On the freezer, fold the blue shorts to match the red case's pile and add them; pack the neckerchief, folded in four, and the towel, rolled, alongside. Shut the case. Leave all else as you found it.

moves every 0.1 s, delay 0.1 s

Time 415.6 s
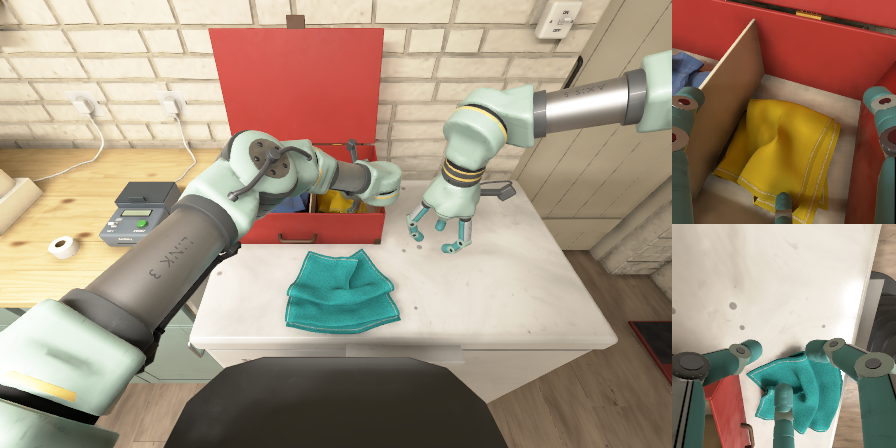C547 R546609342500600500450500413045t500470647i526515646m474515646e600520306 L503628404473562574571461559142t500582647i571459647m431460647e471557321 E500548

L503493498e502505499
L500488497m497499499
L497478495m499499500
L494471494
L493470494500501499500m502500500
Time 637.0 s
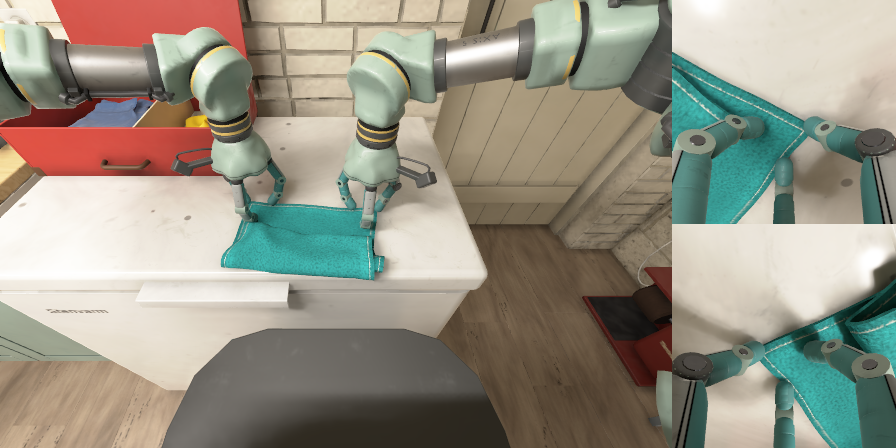C547 R511594345497600500410498457040t500472647i524514647m476514647e575517317 L460594349503600500418502557041t500529647i524486647m475486647e400524311 E500548

hold
Lt500499499m501500500
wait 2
Rt500503499i496498499m504498499 Lt500497499i496502499m504502499
Rt500509497i490494496m510494496 Lt500490497i488507495m513507495
Rt500513495i484490493m516490493 Lt500484494i480512490m520512490
R501501499t500512496i485491493m515491493 Lt500484494i480512490m520512490
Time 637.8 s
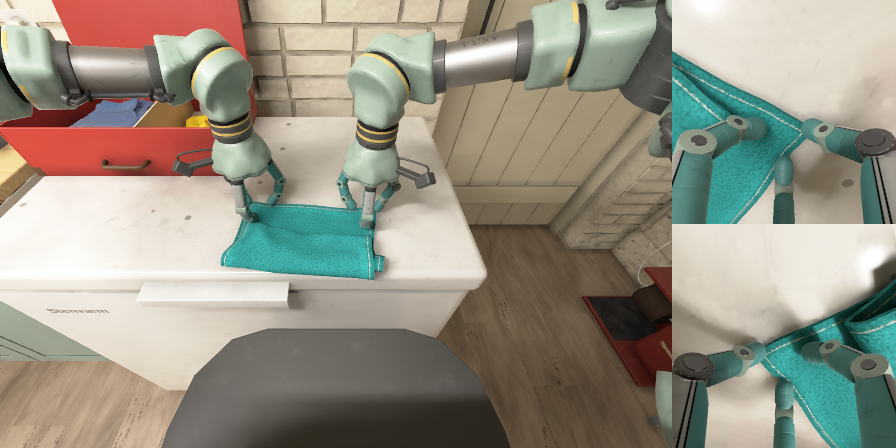C547 R511594345497600500410497457034t500475646i521512646m479513646e575517318 L460594349503600500418502557033t500524645i521488645m479488646e400524311 E500548

Rt500506498i493496497m508495497 L500499499t500492497i490506496m510506496
Rt500500501i500500501m500500501 Lt500499501i499500502m501500501
Rt500498502i504502503m496502503 Lt500501502i501498503m498498503
Rt500498502i504502503m496502503 Lt500501501i502498502
Rt500496502i506503503m494503503 Lt500504502i505497503m495496503
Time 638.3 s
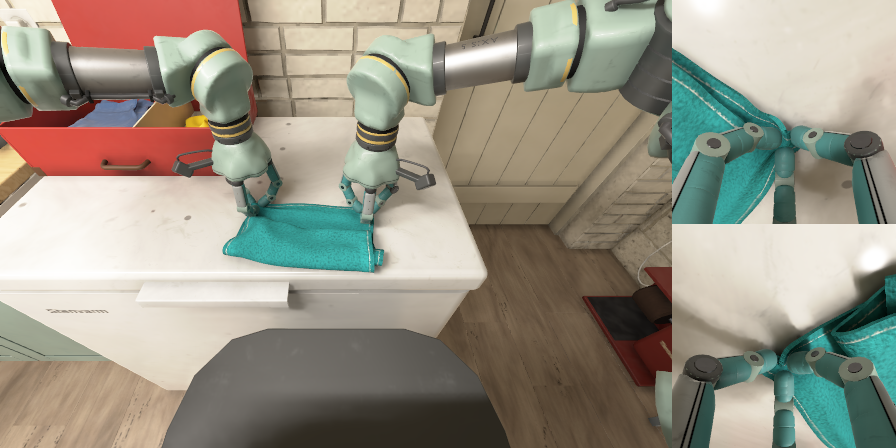C547 R511595345497600500410498457011t500484643i511507642m490506642e575517317 L459595349503600500418502557009t500515643i510495642m490495642e400524311 E500548

Rt500494502i508504503m492504503 Lt500507503i508495504m491495504
Rt500494502i508504503m492505503 Lt500507503i509495504m491494504
Rt500495502i507504503m493504503 Li508495503m492495503
Rt500498501i507503503m494504503 Lt500503500i507496502m493496502
Rt500503499i500500501m500500501 Lt500499500i504498502m496498502
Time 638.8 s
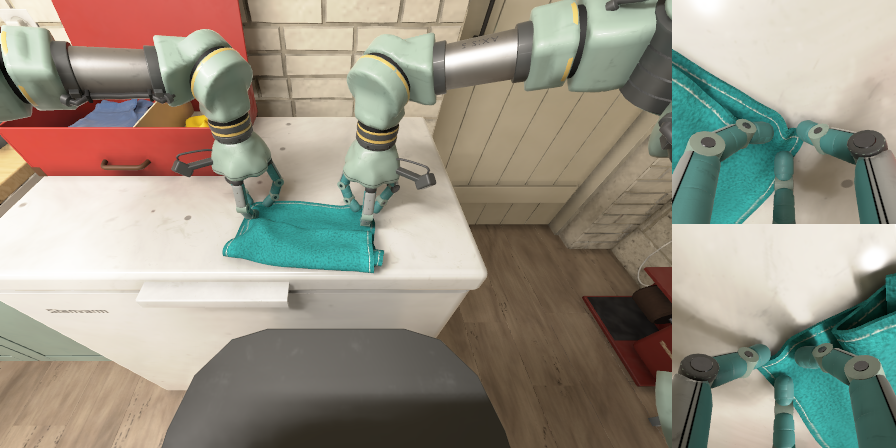C547 R511595345497600500410498457026t500477646i517510645m483510645e575517317 L459595349503600500418502557026t500522647i517490646m482490646e400524311 E500548

Rt500509497i492495497m508495497
Rt500504500i500499501m500499501 Lt500499500i501500501m499500500
Rt500505498i495496498m505496498 Lt500493497i492505496m509505496
Rt500512494i486491492m514491492 Lt500498500i498501500m503502500
Rt500517492i481488488m520488488 L500501499t500494498i493504497m507504497
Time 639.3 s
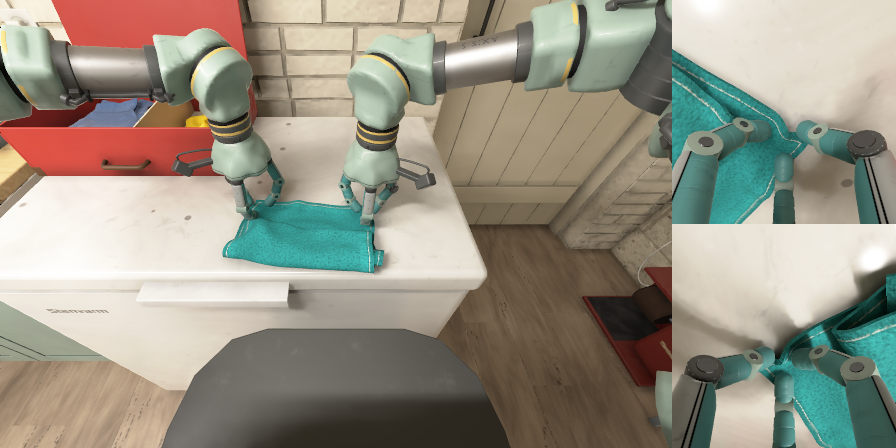C547 R511595345497600500410497457018t500482646i514508645m486508645e575517317 L459594349503600500418502557026t500521646i518489646m481489646e400524311 E500548

Rt500511495i487492492m514492492 Lt500488495i486508492m514508492
Rt500505499i495497498m508496497 Lt500482490i479513486m522513486
Rt500507497i494496497m509495495 Lt500481490i478513485m522513485
Rt500507497m509495495 Lt500485492i481511488m519511487
Rt500513493i486491491m517490489 Lt500483491i480512486m521512485
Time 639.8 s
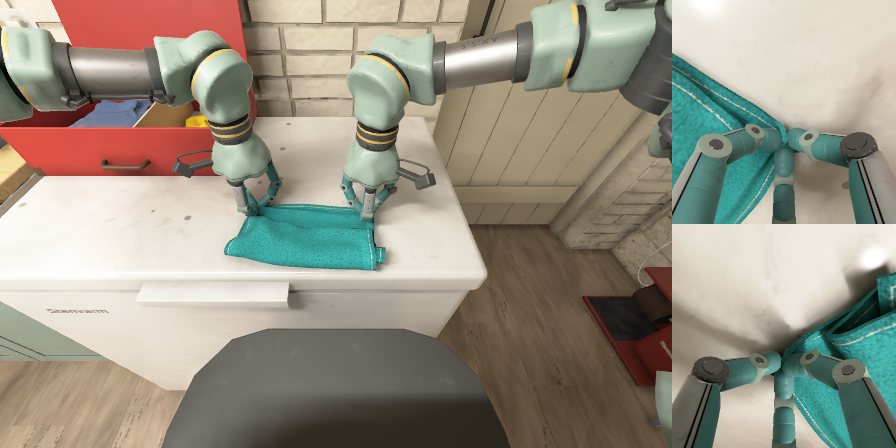C547 R511595345497600500410498457002t500489643i506504641m492505643e575517317 L459595349502600500418502557004t500511643i508495642m491495642e400524311 E500548

Rt500514493i486491490m517490488 Lt500482490i478513484m522513484
Rt500518489i481488485m522487483 Lt500482489i478513483m523513483
Rt500519489i480488484m523486482
Rt500519488i480487483m524486481 L501500499t500481488i477513482m523513482
R500500499
Rt500519488i479487483
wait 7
R501499501 L500499501500500499500
R501498504501500501500 L500498503500500498500
R500497508501499503500 L500496507500499497500
R500496512501499504500 L501495510500498497500
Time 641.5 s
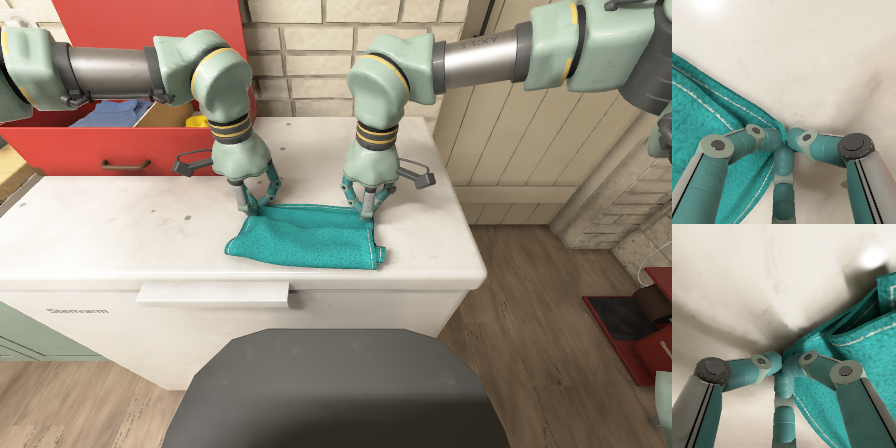C547 R511595346497600500410497457001t500490643i505504642m493505643e575517317 L459595350503600500418503557004t500510643i508495642m492495642e400525311 E500548

R500495515500498503500 L501496512500498497500
R501496517500498502500 L502497513500498498500
R501497519500498501500 L502497515
R502498520500498501500 L503497516500498500500
R503498522500498500500 L503498517500498500500
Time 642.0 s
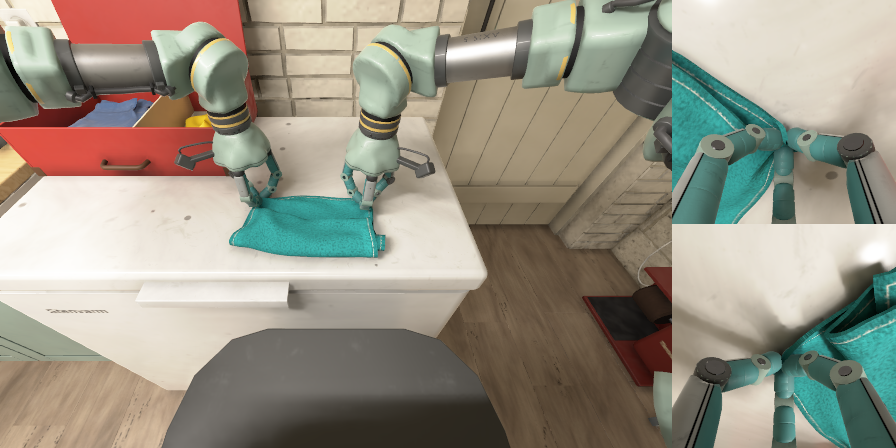C547 R511594352493600500411494455001t500490643i505504642m493505643e575519318 L460594355507600500416506555004t500510643i508495642m492495642e401526312 E500548

R503498522501498500500 L503498517500498500500
R503498522501498500500 L503499517501498500500
R503499520501498500500 L503498516501498500500
R503499518500498500500 L502499514501498500500
R503499515500498500500 L502498512500498500500
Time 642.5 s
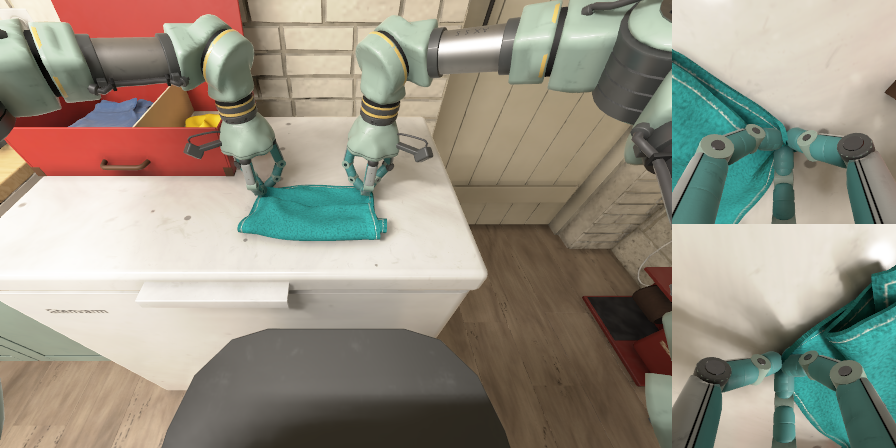C547 R512593361493600500412494452001t500490643i505504642m493504643e571521319 L461593362507600500415506552004t500510643i508495642m492495642e405526314 E500548

R502498511501498500500 L502498509501498500500
R501497507502498500500 L501497506502497500500
R501492503507499500500 L501492502507498500500
R501486500513500500500e508486493 L500486499513499500500
R501482496518500500500 L500482495518499500500
